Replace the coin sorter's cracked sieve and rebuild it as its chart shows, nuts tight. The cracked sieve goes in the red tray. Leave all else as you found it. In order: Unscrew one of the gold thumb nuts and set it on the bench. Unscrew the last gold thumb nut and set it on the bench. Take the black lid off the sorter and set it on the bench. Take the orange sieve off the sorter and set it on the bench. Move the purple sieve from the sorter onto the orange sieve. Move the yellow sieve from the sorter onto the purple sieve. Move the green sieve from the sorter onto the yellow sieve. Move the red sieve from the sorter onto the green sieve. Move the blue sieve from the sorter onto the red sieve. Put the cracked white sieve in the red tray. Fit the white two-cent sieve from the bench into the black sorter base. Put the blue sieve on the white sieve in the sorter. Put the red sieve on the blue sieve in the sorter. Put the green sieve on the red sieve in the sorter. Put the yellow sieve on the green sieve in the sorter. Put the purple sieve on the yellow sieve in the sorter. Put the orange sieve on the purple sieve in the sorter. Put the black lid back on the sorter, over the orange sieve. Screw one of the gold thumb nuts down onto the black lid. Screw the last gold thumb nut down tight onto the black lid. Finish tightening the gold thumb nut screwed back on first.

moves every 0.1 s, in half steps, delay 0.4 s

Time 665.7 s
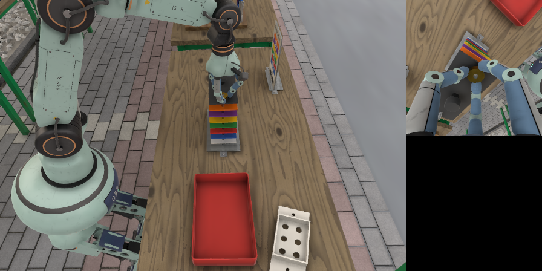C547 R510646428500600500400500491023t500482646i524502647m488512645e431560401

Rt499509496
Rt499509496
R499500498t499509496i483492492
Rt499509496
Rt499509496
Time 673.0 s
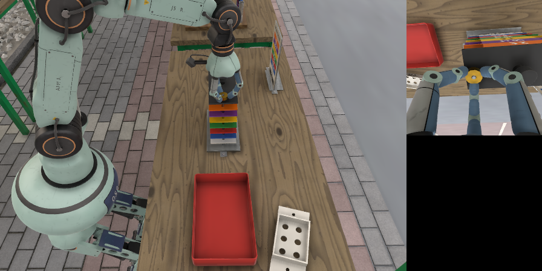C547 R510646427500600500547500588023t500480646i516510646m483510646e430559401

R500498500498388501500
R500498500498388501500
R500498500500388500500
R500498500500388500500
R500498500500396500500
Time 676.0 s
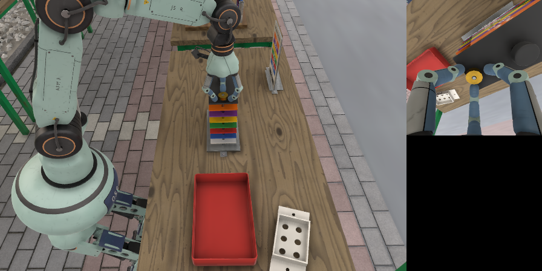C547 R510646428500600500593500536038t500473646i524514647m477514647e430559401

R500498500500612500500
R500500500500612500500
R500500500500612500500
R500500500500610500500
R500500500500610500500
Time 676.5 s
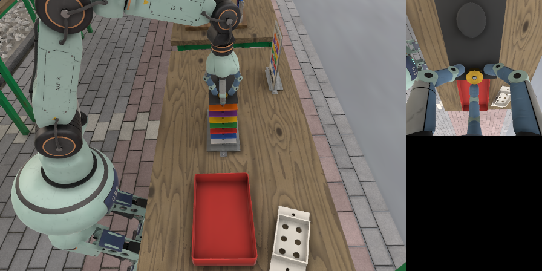C547 R510646428500600500577500437038t500473646i524514647m477514647e430559401

R500500500499612498500
R500500500499612498500
R500500500502612499500
R500500500502604499500
R500500500500564500500
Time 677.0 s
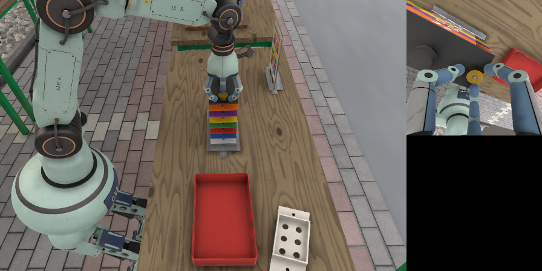C547 R510646428500600500484500401038t500473646i524514647m477514647e431560401

R500500500500524500500
R500500500
hold
Rt500505500i495497500m505497500
R500500500498498501500t500511500i490494500m509494500
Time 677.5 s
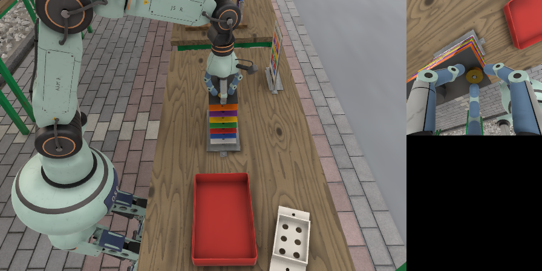C547 R510646427500600500412500452038t500473646i524514647m477514647e430559401

R500500500498496501500t500504500i497498499m502499499
R500500500500494500500t500503499i494496498m506497498
Rt500506497i491494495m509495495
R500500500500496500500t500508496i488493494m512493494
R500500500500488500500t500508496m510494495
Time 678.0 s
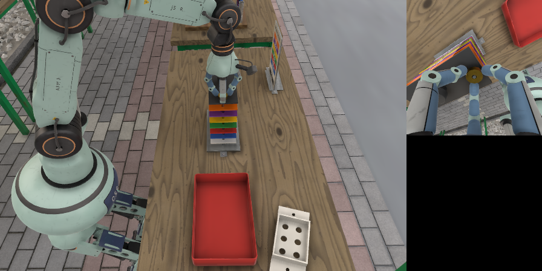C547 R510646427500600500412500453026t500479647i519511647m482510647e430559401

R500498500500452500500t500505498i494496497m506497497
R500498500500412500500
R500498500500394500500
R500498500500388500500i494494497m508498497
R500500500500388500500t500506498i492493496m509497496
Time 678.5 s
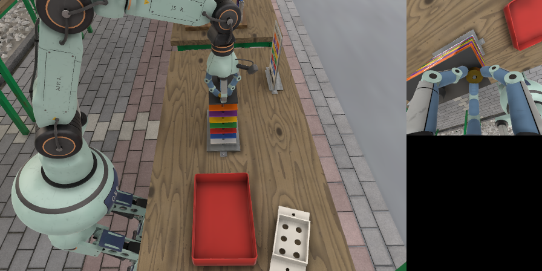C547 R510646427500600500417500444024t500479645i517511646m483508645e430559401

R500500500500388500500t500507497i491492495m511497495
R500498500500388500500m511496495
R501498502500388500500
R501498502498388501500
R501498502498388501500
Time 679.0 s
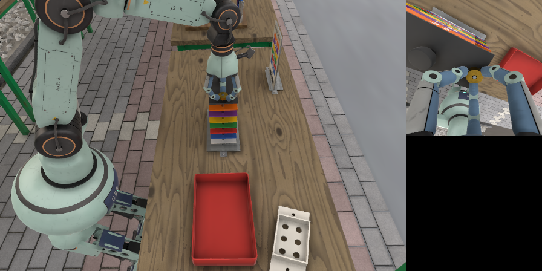C547 R510646427500600500502500400024t500480646i517511646m483509645e430559401

R501498502501388502500
R501498502501388502500
R501498502500388500500
R499498502500388500500
R499498502500388500500
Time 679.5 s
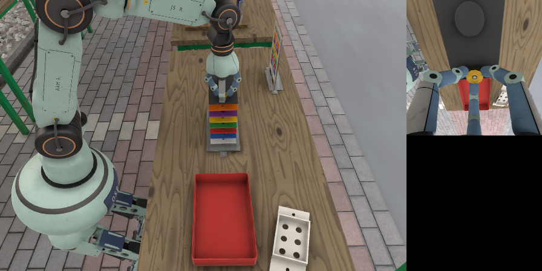C547 R510646427500600500588499452024t500480645i517511646m483509645e430559401

R499498502498390501500
R499498502498390501500i492491495m512497495
R499500502501388502500
R498498501501386502500
R498498501500390500500
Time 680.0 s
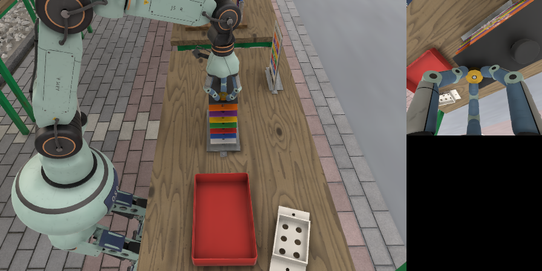C547 R510646427500600500585500552023t500480645i517511646m483509645e430559401

R496498501500390500500
R496498501498388501500
R498498501498388501500
R498498499500390500500
R498498499500388500500
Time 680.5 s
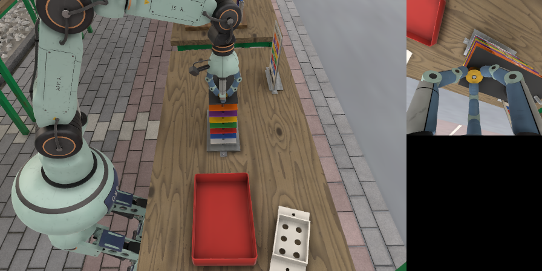C547 R510646427500600500498500600023t500479646i517510646m483509645e430559401

R498498499500390500500
R498498499498390501500
R499498498498394501500
R500500500500436500500
R500500500500478500500
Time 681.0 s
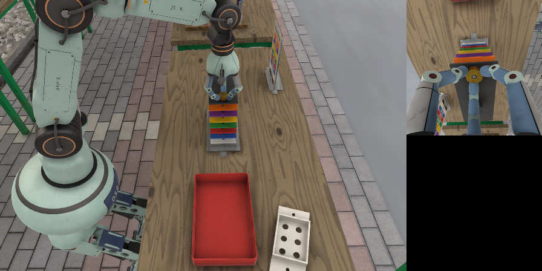C547 R510646428500600500413500549023t500479646i518510646m484509645e430559401

Rt500506498i493494497m509499497
Rt500504498i495495497m507500497
R499498498t500503499i496496498m505500498
R499498498500502500500t500501499i498498499m502499499
R499500498500510500500t500499500i501500500m499500500
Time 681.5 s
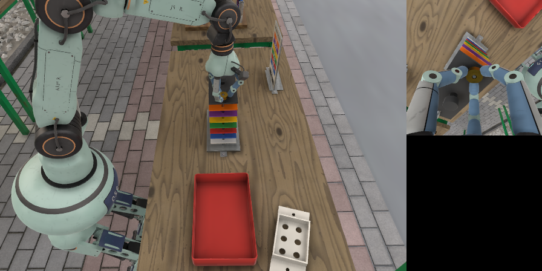C547 R510646428500600500401500490023t500479646i518510646m484509645e430559401

R499500498500548500500t500497500i502501500m498501500
R500500500500590500500t500496500i503502500m497502500
R500500500500608500500
R500500500502610499500t500499500
R500500500502612499500i502501500m497501500
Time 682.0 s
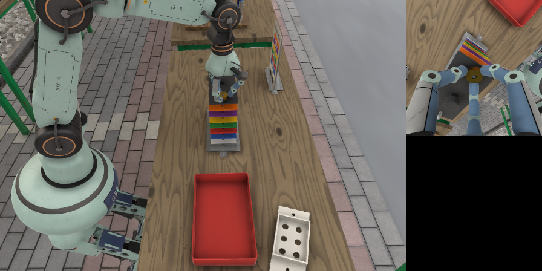C547 R510646428500600500400500498027t500477646i519510646m483510646e430559401

R500500500500612500500t500499500i502502500m497502500
R500500500500612500500t500498501m497502501
R500500500500612500500
R500500500500612500500
R500500500500612500500
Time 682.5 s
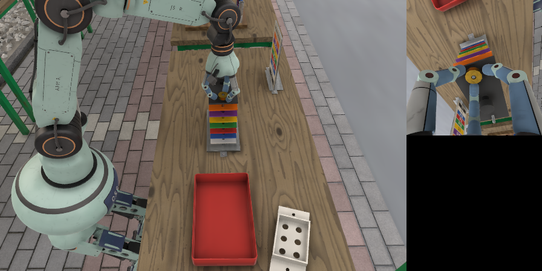C547 R510646427500600500445500584033t500475646i522512646m479512646e430559401

R500500500500612500500
R500500500500612500500
R500500500500612500500
R500500500502610499500
R500500500501610498500
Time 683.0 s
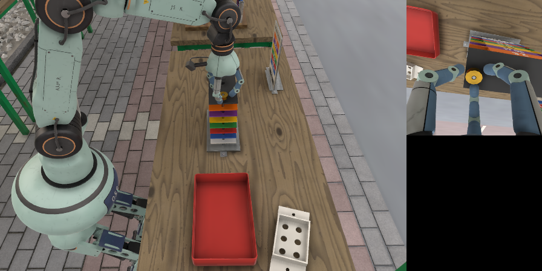C547 R510646427500600500545500589038t500473647i524513646m477513646e430559401

R500500500500612500500
R500500500500612500500
R502500499500614500500
R500500500500612500500
R500500500500610500500
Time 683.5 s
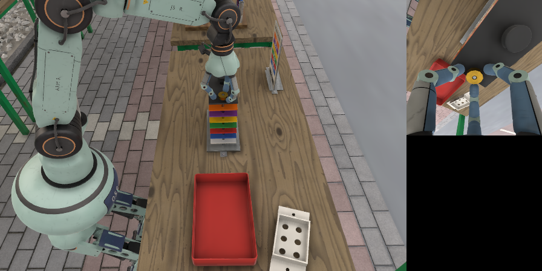C547 R510646427500600500600500506038t500473647i524513646m477513646e430559401

R500500500499610498500
R500500500499612498500
R500500500502612499500
R500500500502610499500
R500500500500612500500
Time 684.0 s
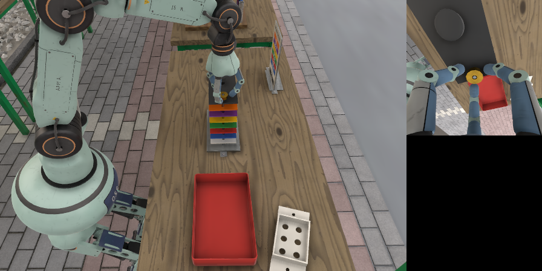C547 R510646427500600500554500416038t500473647i524513646m477513646e431559401

R498500501500610500500
R500500500500614500500
R500500500500604500500
R500500500500564500500
hold
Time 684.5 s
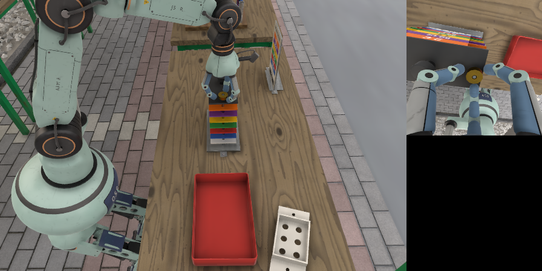C547 R510646427500600500454500411038t500473647i524513646m477513646e430559401

R500500500500504500500
hold
hold
R500500500500498500500t500506500i496497500m505497500
R500500500500496500500t500503500i499499500m501499500
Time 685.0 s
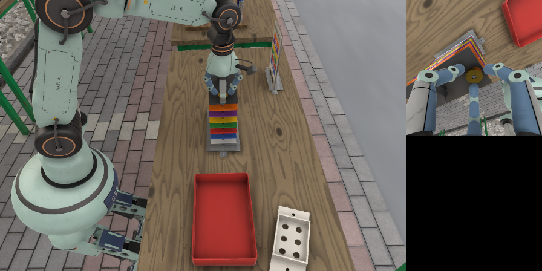C547 R510646427500600500411500454038t500473647i524513646m477513646e430559401

R500500500500494500500t500505498i494497498m506497498
Rt500505500i496498500m504498500
R500500500500496500500
R500500500500488500500t500500501i502501501m502499501
R500500500500452500500t500501499i499499499m501499499
R500500500498412501500t500505497i494496497m506497497
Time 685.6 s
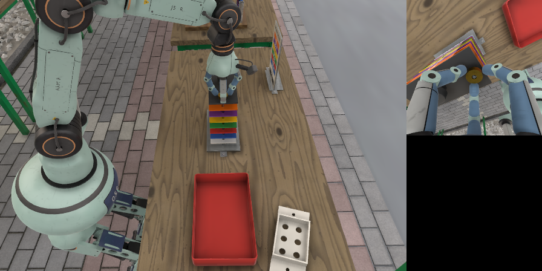C547 R510646427500600500412500452031t500477646i521512646m480512646e430559401

R500500500498392501500t500509496i489494495m510495495
R500500500500390500500t500510496i489494495m512494494
R500500500500388500500m512495495
R499500498500388500500i490492496
R500498500500388500500m512496495
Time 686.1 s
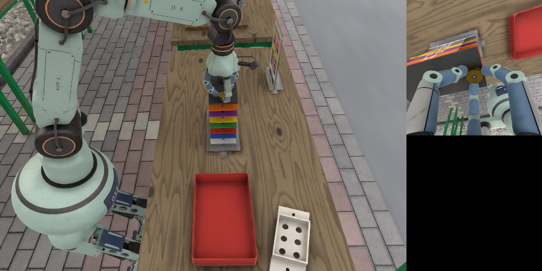C547 R510646427500600500435500424026t500479646i519511646m482510646e430559401

R500498500501388502500
R500500500501386502500
R500500500500388500500
R500500500500388500500
R501500502500388500500
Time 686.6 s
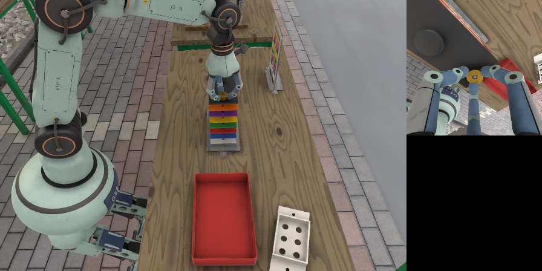C547 R510646427500600500532500405023t500481646i517511646m483508646e430559401

R501500502500388500500i491491495m513497495
R501500502498388501500
R501500502498388501500
R501500502501388502500
R501500502501390502500
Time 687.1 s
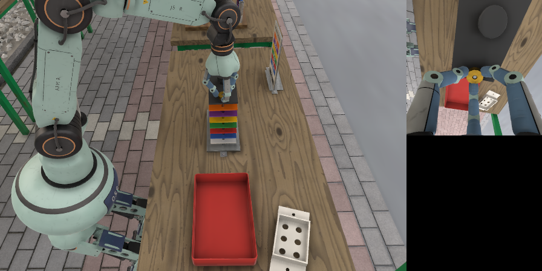C547 R510645427500600500598500481023t500481646i517511646m483509646e430559401

R499500502498386501500
R499500502498388501500
R499500502500388500500
R498500501500390500500
R498500501500388500500
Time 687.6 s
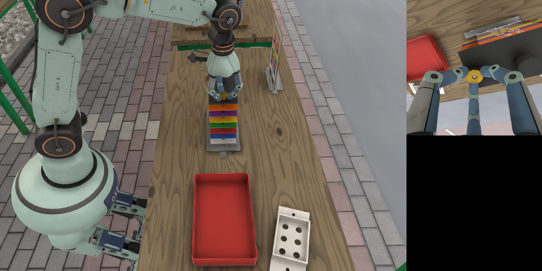C547 R510645427500600500565500576023t500480646i517510646m483509646e430559401

R498500501498388501500
R498500501498388501500
R498500501499388502500
R498500501501388502500
R498500501500388500500m513498494
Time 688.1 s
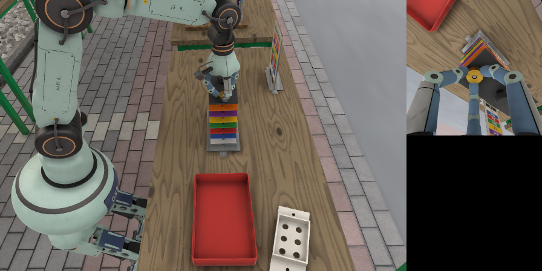C547 R510645427501600500467500595023t500480646i518510646m483509646e430559401

R498500499500396500500
R498500499500434500500
hold
hold
hold
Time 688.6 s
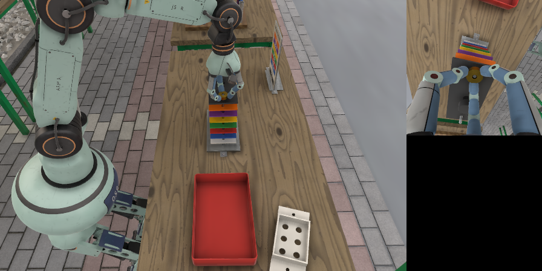C547 R510645428500600500402500519023t500480646i518510646m484509646e430559401

R499500498500502500500t500504498i495496497m506499497
R499500498500510500500t500499500i499500500m501500500
R499500498500548500500t500498500i502501500m498501500
R499500498500586500500t500496500i503502500m497502500
R500500500500604500500t500495500i505504500m494503500
R500500500500606500500m493503500
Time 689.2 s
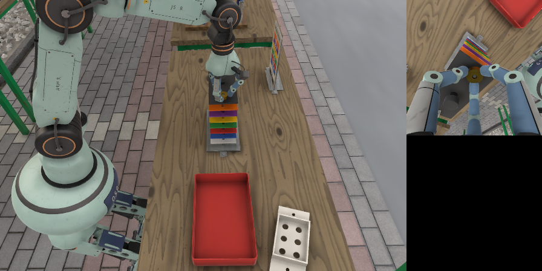C547 R510645428500600500401500490023t500480646i518509646m484509646e430559401

R500500500500606500500m496503500
R500500500500606500500
R500500500500606500500i500501500
R500500500500606500500
R500500500500608500500
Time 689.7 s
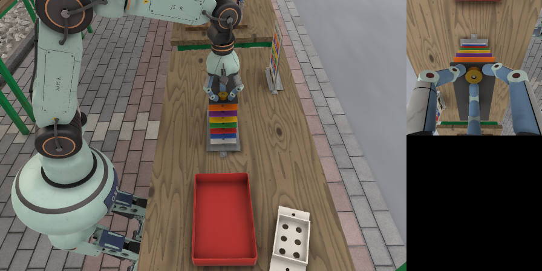C547 R510645427500600500419500559036t500474646i523512646m478512646e430559401

R500500500499606498500
R500500500499606498500
R500500500502606499500
R500500500502606499500
R500500500500604500500
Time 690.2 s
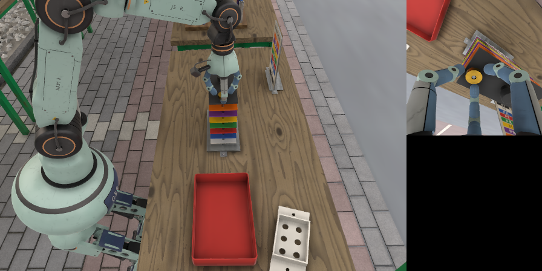C547 R510645427500600500507500600039t500473646i524514646m476514646e430559401

R500500500500604500500
R500500500500608500500
R500500500500608500500
R500500500500598500500
R500500500500562500500
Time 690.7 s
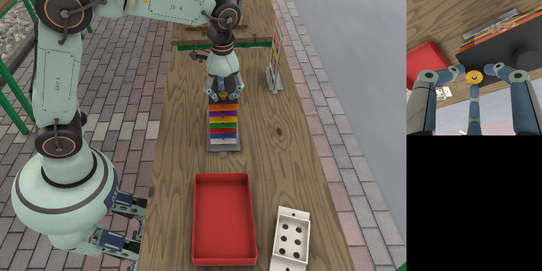C547 R510645427500600500587500549039t500473646i524514646m476514646e430559401

hold
hold
hold
Rt500511500i490494500m509494500
R500500500500496500500
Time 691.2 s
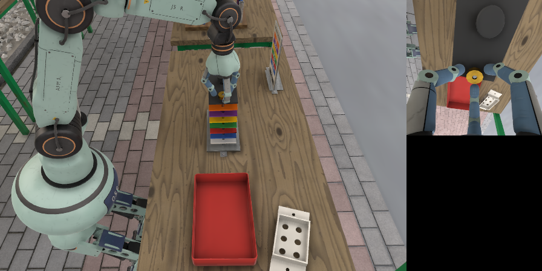C547 R510645427500600500594500465039t500473646i524514646m476514646e430559401

Rt500505500i494496500m506496500
R500500500500496500500t500502498i496498497m503498498
R500502500500496500500t500505497i492495495m507496496
R500502500500488500500t500508496i490494494m510495495
R500500500500452500500
